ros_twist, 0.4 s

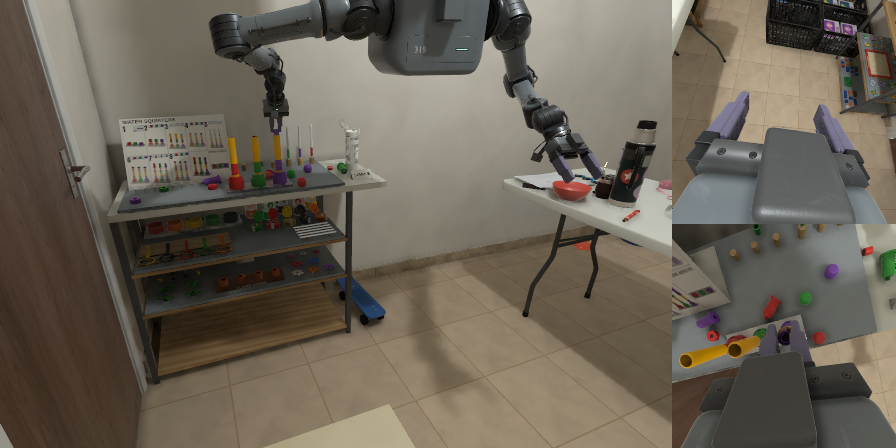R -416 -415 1071, -51 2 -86, 4 100 0, 19. L 356 320 1023, 78 0 -62, 0 -100 0, 94. Base. Camera 1102 -636 1326, -87 27 -41, 30 95 0

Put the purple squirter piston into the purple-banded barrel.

right_twist: {linear: {x: 0.000, y: 0.000, z: 0.054}, angular: {x: -0.01, y: -0.05, z: 0.00}}
right_gripper: {position: 0.000}
left_twist: {linear: {x: 0.000, y: 0.000, z: 0.000}, angular: {x: 0.00, y: 0.00, z: 0.00}}
left_gripper: {position: 0.094}
cmd_vel: {linear: {x: 0.000, y: 0.000}, angular: {z: 0.000}}
